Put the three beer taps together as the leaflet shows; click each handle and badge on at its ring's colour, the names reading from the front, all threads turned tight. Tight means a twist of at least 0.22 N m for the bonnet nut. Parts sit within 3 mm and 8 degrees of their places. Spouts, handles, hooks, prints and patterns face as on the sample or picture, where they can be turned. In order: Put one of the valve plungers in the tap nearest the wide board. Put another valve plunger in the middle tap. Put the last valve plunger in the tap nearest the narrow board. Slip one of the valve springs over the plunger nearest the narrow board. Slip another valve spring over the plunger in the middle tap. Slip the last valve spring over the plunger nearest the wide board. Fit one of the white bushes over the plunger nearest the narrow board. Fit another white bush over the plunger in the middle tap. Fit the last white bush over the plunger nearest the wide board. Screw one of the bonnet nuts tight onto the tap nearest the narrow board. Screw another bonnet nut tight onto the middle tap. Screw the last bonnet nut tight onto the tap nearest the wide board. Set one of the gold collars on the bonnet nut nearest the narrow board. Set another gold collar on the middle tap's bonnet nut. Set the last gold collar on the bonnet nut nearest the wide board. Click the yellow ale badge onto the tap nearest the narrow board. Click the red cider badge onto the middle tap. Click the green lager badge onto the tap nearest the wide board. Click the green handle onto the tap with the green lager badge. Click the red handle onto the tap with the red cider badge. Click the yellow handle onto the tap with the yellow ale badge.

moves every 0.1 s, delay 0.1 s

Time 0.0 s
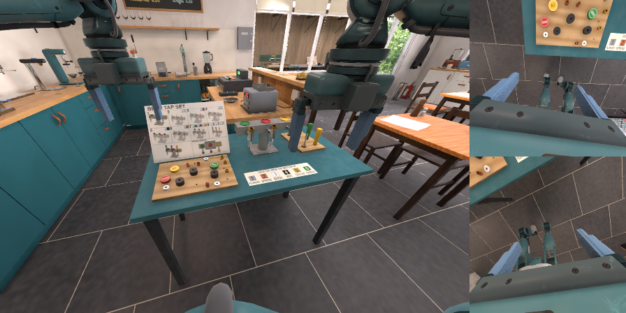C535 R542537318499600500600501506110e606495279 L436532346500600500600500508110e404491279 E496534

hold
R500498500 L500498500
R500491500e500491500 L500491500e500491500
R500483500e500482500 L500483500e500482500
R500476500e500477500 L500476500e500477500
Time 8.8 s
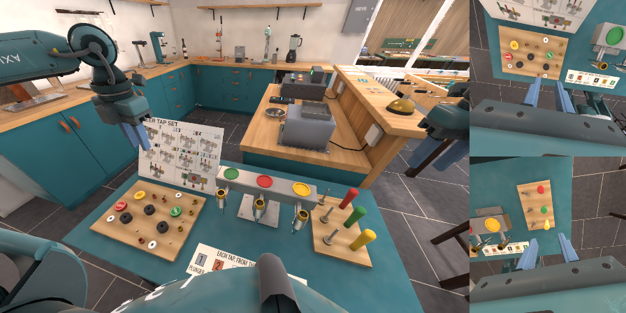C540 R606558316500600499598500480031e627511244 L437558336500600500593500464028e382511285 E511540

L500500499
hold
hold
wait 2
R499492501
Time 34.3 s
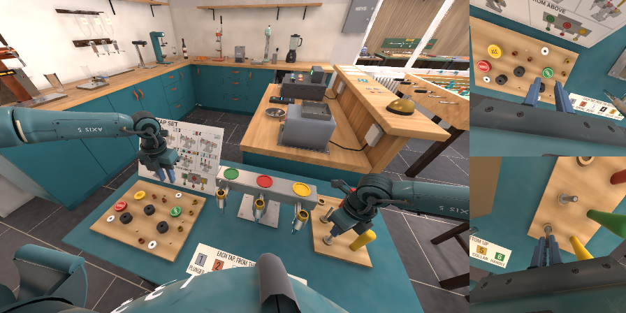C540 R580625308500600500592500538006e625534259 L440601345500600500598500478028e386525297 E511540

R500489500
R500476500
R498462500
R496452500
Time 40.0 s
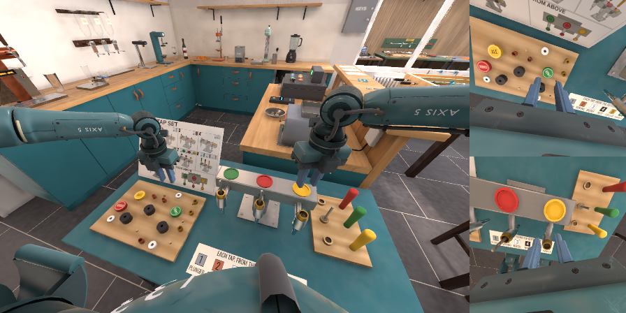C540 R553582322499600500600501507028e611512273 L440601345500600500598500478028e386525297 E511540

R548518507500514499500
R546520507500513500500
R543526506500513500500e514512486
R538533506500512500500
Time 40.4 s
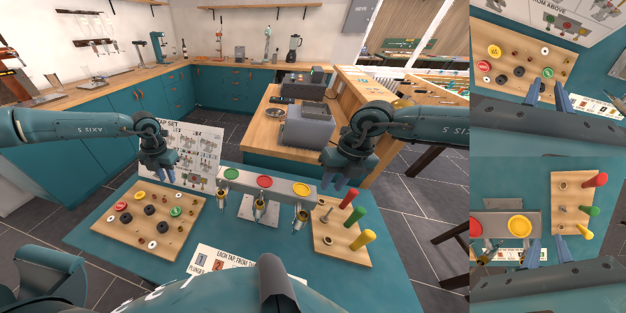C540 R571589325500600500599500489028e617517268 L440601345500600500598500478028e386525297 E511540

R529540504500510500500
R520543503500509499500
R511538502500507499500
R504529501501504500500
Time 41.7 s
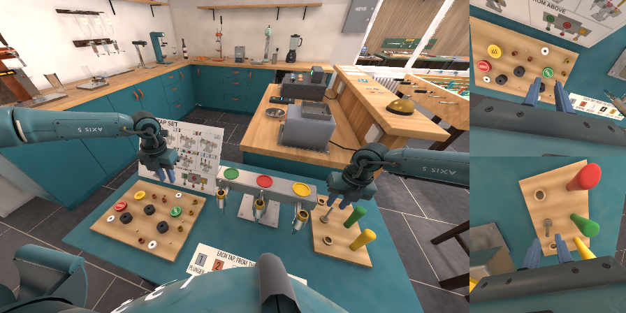C540 R585616327500600500595500470028e620529268 L440601345500600500598500478028e386525297 E511540

R500518501e496504506
R500513500e496504506
R499506500500500500500
hold
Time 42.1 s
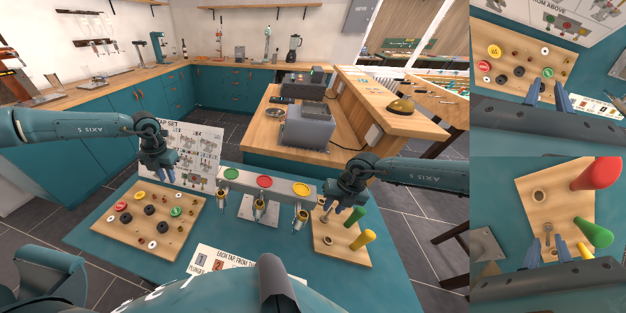C540 R585624327500600500595500470028e618532270 L440601345500600500598500478028e386525297 E511540

R500500500
R500500500500500500471
hold
hold
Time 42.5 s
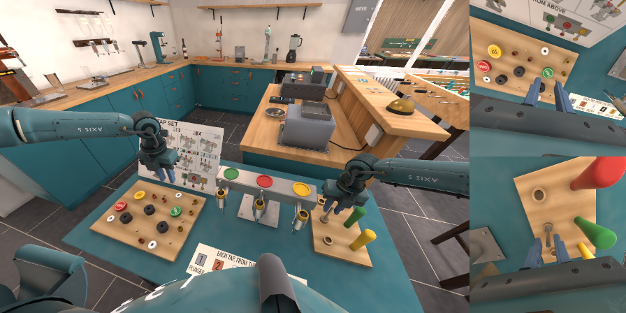C540 R585624327500600500595500470015e618532271 L440601345500600500598500478028e386524297 E511540

hold
hold
hold
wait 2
R500488500
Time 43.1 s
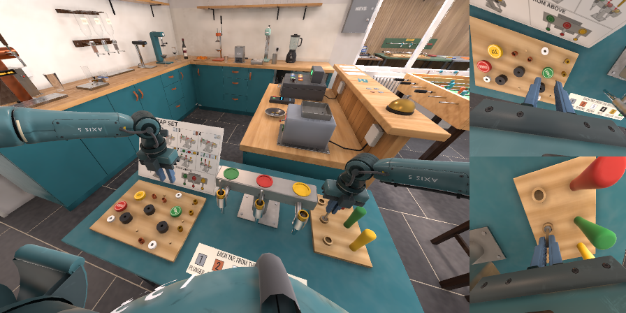C540 R585624327500600500595500470006e618532271 L440601345500600500598500478028e386525297 E511540

R500474500
R498459499
R495450497
R489446494e502474490
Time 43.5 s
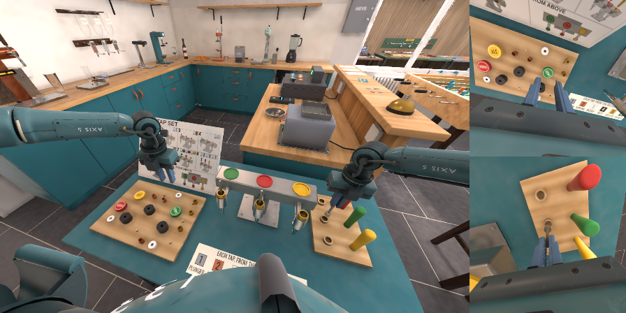C540 R584609327500600500595500470006e620526267 L440601345500600500598500478028e386525297 E511540

R483447492
R477451488
R471455485
R465460483
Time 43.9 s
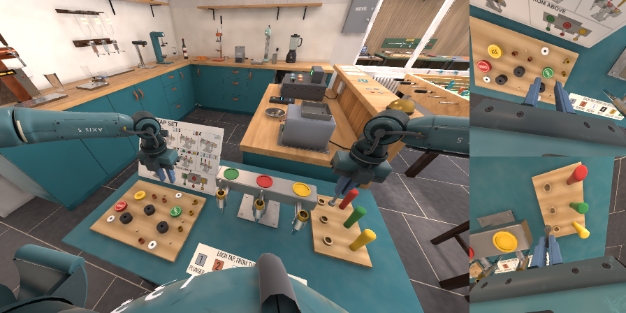C540 R575587322500600500595500470006e620516264 L440601345500600500598500478028e386525297 E511540

R461466481
R459471480e486478507
R458475479
R459482480500500500500
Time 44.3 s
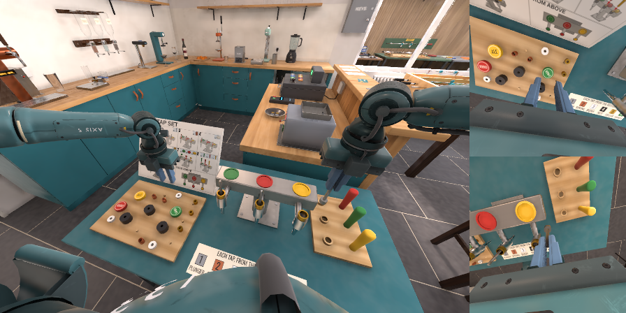C540 R557574314500600500595500470006e614507266 L440602345500600500598500478028e386525297 E511540

R464492482
R475504488
R487513494
R496511498
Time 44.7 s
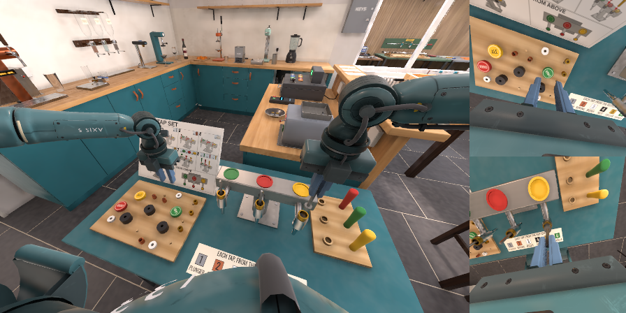C540 R546574309500600500595500470006e610504270 L440602345500600500598500478028e387525297 E511540

hold
hold
hold
R501504500
R502507500
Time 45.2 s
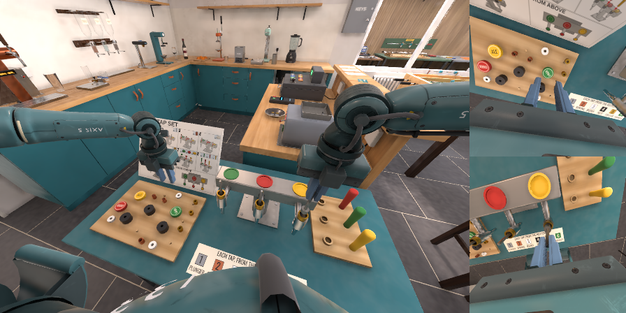C540 R545576308500600500595500470006e610506271 L440602345500600500598500478028e386525297 E511540

R501507500
R500506500
R500506500
R500507500e498499501
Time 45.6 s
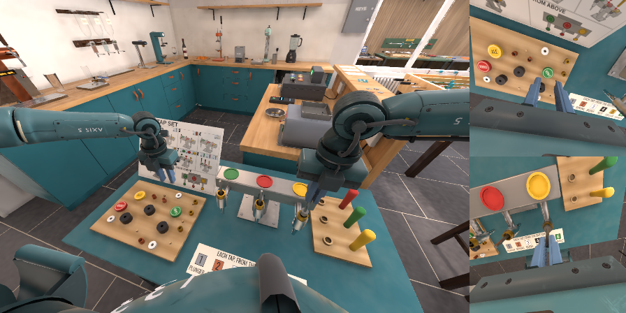C540 R546579308500600500595500470006e610507272 L440602345500600500598500478028e386525297 E511540

hold
R500501500
hold
hold
R500509500
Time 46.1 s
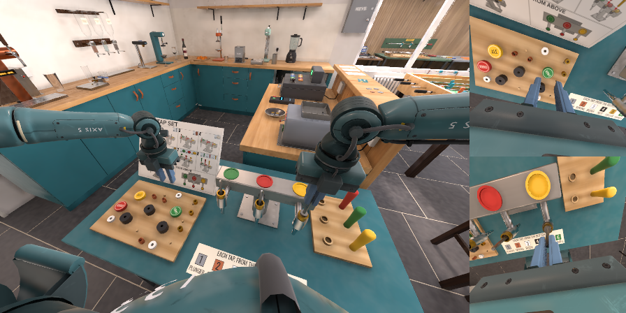C540 R546580308500600500595500470006e609506272 L440601345500600500598500478028e386525297 E511540

R500518500
R500519500
R500513500
R500507500
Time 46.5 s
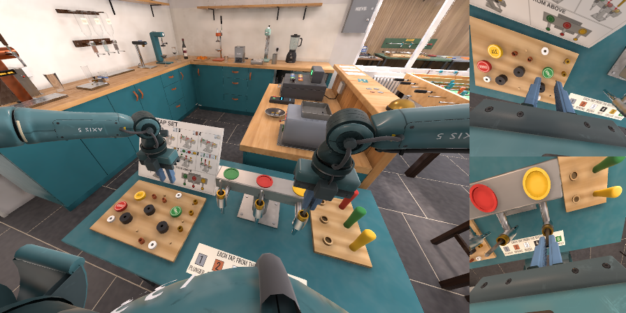C540 R546587308500600500595500470006e609510274 L440601345500600500598500478028e386525297 E511540

hold
hold
R500502500500500500539 L499492501
R500500500 L496485502
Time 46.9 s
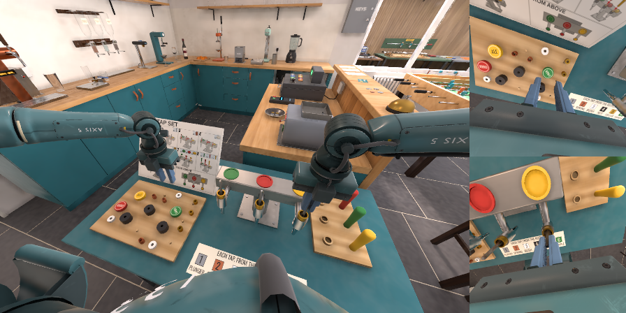C540 R546588308500600500595500470011e609510274 L440600345500600500598500478028e386524297 E511540

R500489500 L488491503
R502477500 L479504505
R508473501 L473521507e491515492
R516476502 L471535508
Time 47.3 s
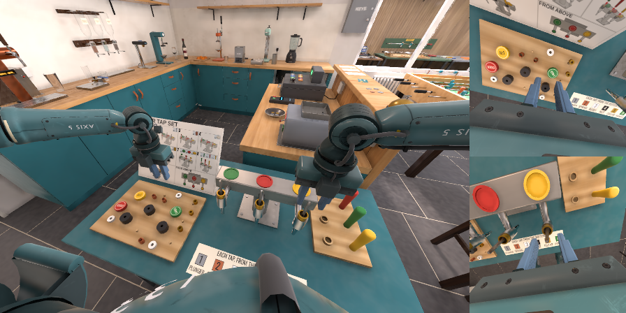C540 R547580308500600500595500470045e611507271 L432601347500600500598500478028e383527294 E511540

R528488504e514499481 L477546506
R537500506 L485549504
R544512506 L493543501e503518506
R545520506 L497532500e502516504
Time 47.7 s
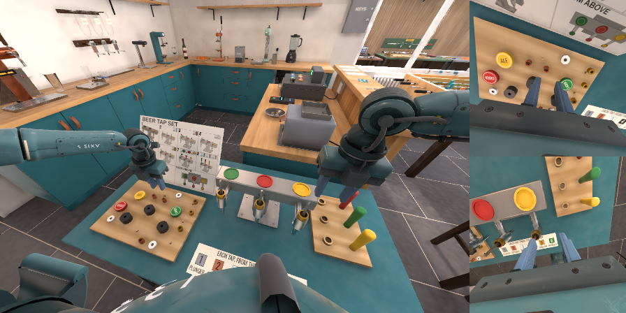C540 R562579310500600500595501470045e618510262 L425621349500600499598500478028e383534295 E511540

R545524505 L500518500
R544524506 L501506501
R544524506
R545525506e511513483
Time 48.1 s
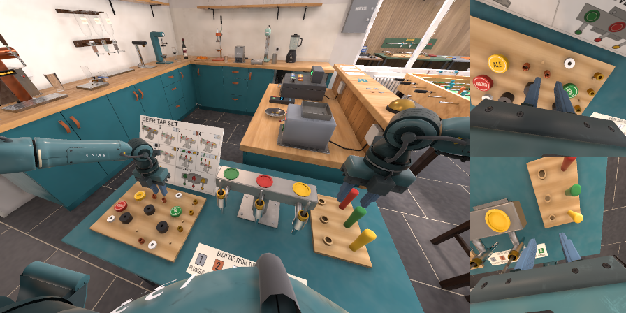C540 R581589313500600500595500470045e626518253 L424625349500600500598500478028e384536296 E511540

R544524506
R542522506
R536520504
R527515504500500500500
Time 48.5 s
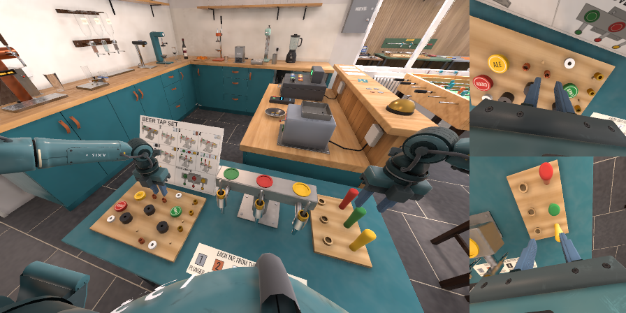C540 R599599315500600500595500470045e629524248 L424625349500600500598500478028e384536296 E511540

R514508502
hold
hold
hold
hold
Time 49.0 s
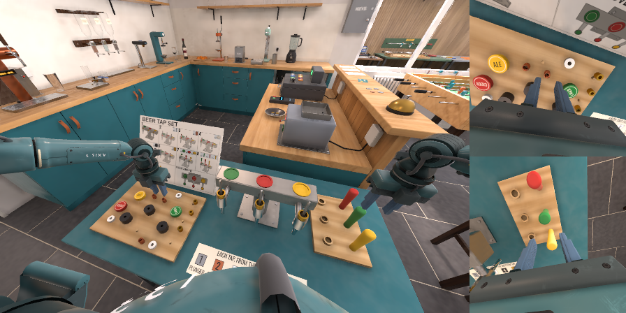C540 R603601315500600500595500470045e629525248 L425625349500600500598500478028e384536296 E511540

L499508500
L499516500
L500520499
L500520500
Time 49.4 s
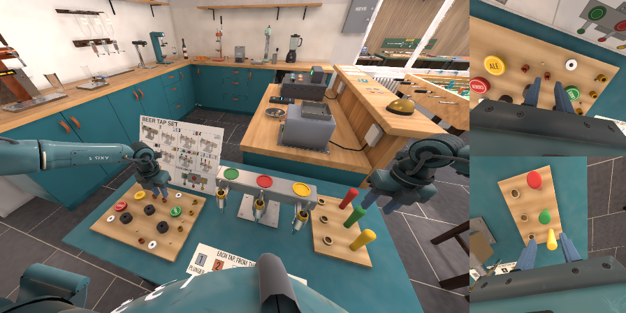C540 R603601315500600500595500470045e629525248 L424630349500600500598500478028e385538297 E511540

L500518500
L500514500
L500508499
hold
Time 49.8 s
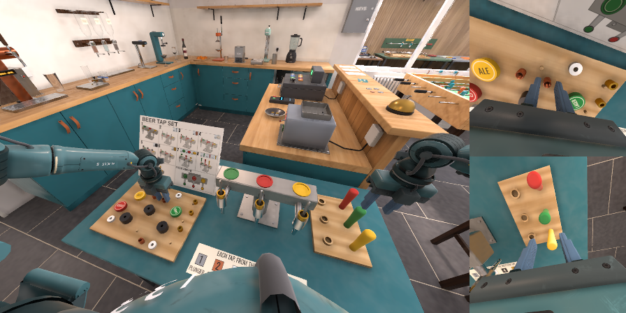C540 R603601315500600500595500470045e629525248 L424637349500600500598500478028e387541299 E511540

L500500500
L500499500500500500472
hold
hold
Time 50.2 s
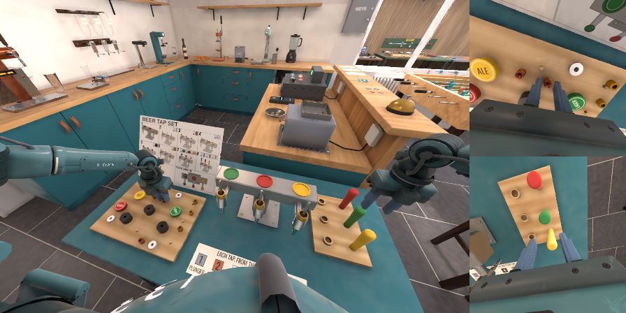C540 R603601315500600500595500470045e629525248 L424637349500600500598500478015e387541299 E511540

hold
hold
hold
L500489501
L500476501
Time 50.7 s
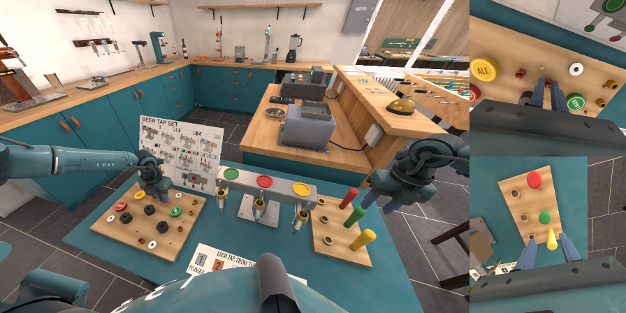C540 R603601315500600500595500470045e629525248 L424635349500600500598500478014e386540299 E511540

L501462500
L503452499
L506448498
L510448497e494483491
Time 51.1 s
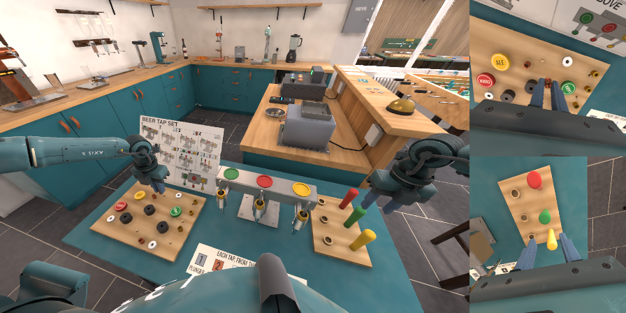C540 R603601315500600500595500470045e629525248 L426616349500600500598500478015e382535294 E511540

L515449495e499483497
L520451494
L526455492
L531459490
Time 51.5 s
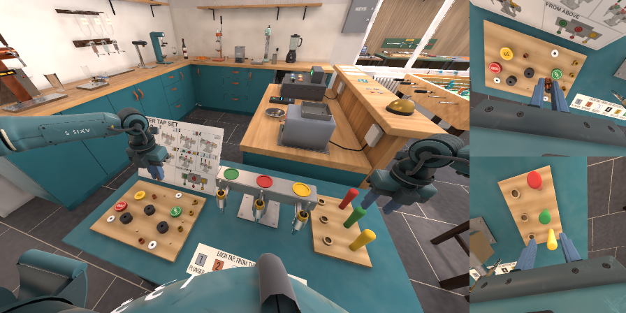C540 R603601315500600500595500470045e629525248 L434595346500600500598500479014e382528293 E511540

L536464488
L540468487e516481514
L544473486
L546478485
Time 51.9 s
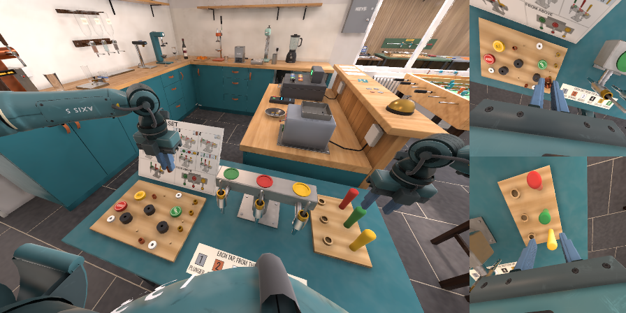C540 R603601315500600500595500470045e629525248 L451581340500600500598500478014e389520299 E511540

L548484484
L549487483
L550490483e534485521
L551492483e538484520
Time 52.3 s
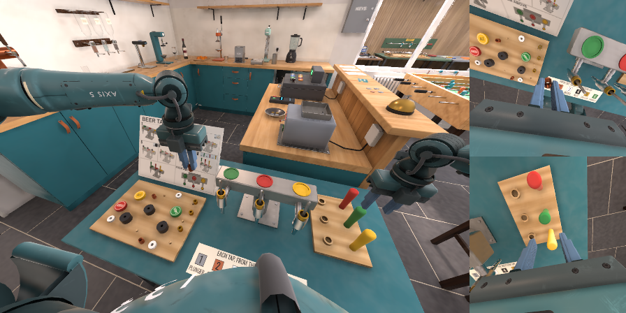C540 R603601315500600500595500470045e629525248 L472575333500600500598500478014e402515308 E511540

L551493484e541487519
L550493484e542489516
L550494483e544489514
L550493484e546490511
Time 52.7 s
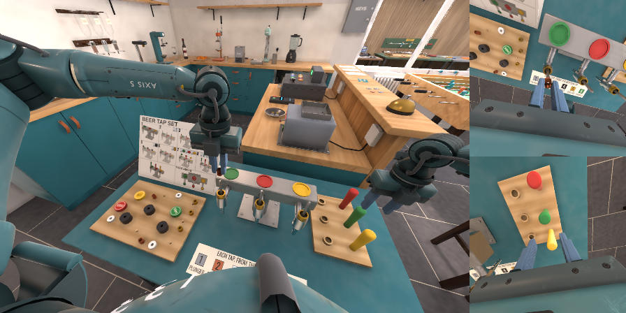C540 R603601315500600500595500470045e629525248 L494572326500600500598500479014e420509315 E511540

L550494483e548492509
L551494484e549493506
L551495483
L551496483
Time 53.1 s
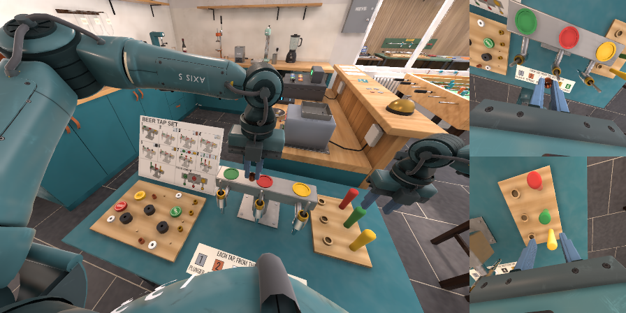C540 R603601315500600500595500470045e629525248 L516569319500600500598500479014e441506318 E511540

L551497483
L551500483
L549504484e549502491
L543508486
